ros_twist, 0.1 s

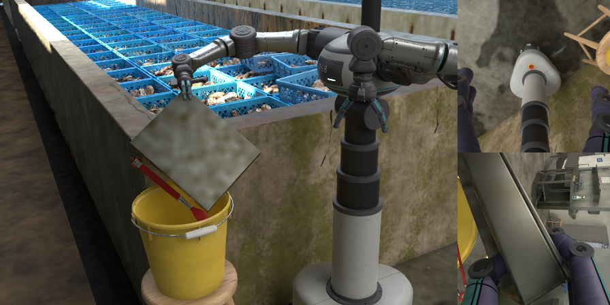R 480 -153 984, 27 90 -33, 9 32 94, 0, tips 0 -4 95, 8 4 97, -8 5 97. L 271 330 1004, 0 0 -100, 71 -71 0, 83, tips 0 50 96, 8 -49 97, -8 -49 97. Camera 915 1119 1363, -37 -85 -38, -91 42 -6

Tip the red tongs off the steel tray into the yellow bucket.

right_twist: {linear: {x: -0.018, y: -0.070, z: -0.047}, angular: {x: 0.32, y: -0.08, z: 0.07}}
right_gripper: {position: 0.000}
right_thumb: {thumb_x: 0.000, thumb_y: 0.000, thumb_z: 0.000}
right_index: {index_x: 0.000, index_y: 0.000, index_z: 0.000}
right_middle: {middle_x: 0.000, middle_y: 0.000, middle_z: 0.000}
left_twist: {linear: {x: 0.000, y: 0.000, z: 0.000}, angular: {x: 0.00, y: 0.00, z: 0.00}}
left_gripper: {position: 0.083}
left_thumb: {thumb_x: 0.000, thumb_y: 0.000, thumb_z: 0.000}
left_index: {index_x: 0.000, index_y: 0.000, index_z: 0.000}
left_middle: {middle_x: 0.000, middle_y: 0.000, middle_z: 0.000}
